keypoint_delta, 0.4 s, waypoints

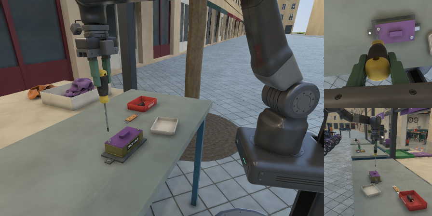R -177 139 552, 1 100 -1, 47 0 88, 32. Base. Camera 404, 0 38 93, 100 0 0

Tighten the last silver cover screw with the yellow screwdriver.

R500517500515501530486501474 B500500500
